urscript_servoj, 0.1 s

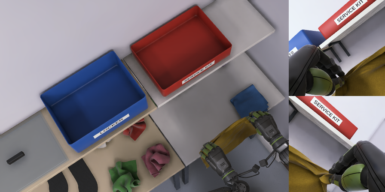R joints -5 20 -8 141 -12 -52 27, 454 -216 278, 75 -2 -66, 66 -1 75, 0, tips 14 39 125, 21 51 126, 4 52 127, -13 47 121, -27 49 109. L joints 65 18 -95 124 -23 -107 89, 456 -5 272, 74 0 -67, -67 -1 -74, 0, tips 15 -41 124, 22 -54 126, 3 -51 124, -13 -47 122, -28 -49 109. Torso joints 473. Base. Camera 158 321 1932, 36 -13 -92, -55 -83 -10
servoj([-0.0862, 0.3478, -0.1392, 2.4653, -0.2042, -0.9089, 0.4726]) # right
rq_move(255) # right
set_thumb([0.014, 0.039, 0.125]) # right
set_index([0.021, 0.051, 0.126]) # right
set_middle([0.004, 0.052, 0.127]) # right
set_ring([-0.013, 0.047, 0.121]) # right
set_little([-0.027, 0.049, 0.109]) # right
servoj([1.1302, 0.3094, -1.6666, 2.1695, -0.3946, -1.8711, 1.5537]) # left
rq_move(255) # left
set_thumb([0.015, -0.041, 0.124]) # left
set_index([0.022, -0.054, 0.126]) # left
set_middle([0.003, -0.051, 0.124]) # left
set_ring([-0.013, -0.047, 0.122]) # left
set_little([-0.028, -0.049, 0.109]) # left
set_torso([0.473])
set_base([0.000, 0.000, 0.0000])

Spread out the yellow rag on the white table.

servoj([-0.0949, 0.3490, -0.1364, 2.4755, -0.2061, -0.9098, 0.4728]) # right
set_thumb([0.019, 0.071, 0.111]) # right
set_index([0.019, 0.033, 0.118]) # right
set_middle([0.005, 0.042, 0.121]) # right
set_ring([-0.013, 0.048, 0.121]) # right
servoj([1.1304, 0.3101, -1.6697, 2.1769, -0.4002, -1.8790, 1.5516]) # left
set_thumb([0.019, -0.070, 0.110]) # left
set_index([0.019, -0.035, 0.118]) # left
set_middle([0.005, -0.045, 0.122]) # left
set_ring([-0.013, -0.047, 0.121]) # left
set_little([-0.027, -0.049, 0.109]) # left
set_base([0.003, 0.000, 0.0002])
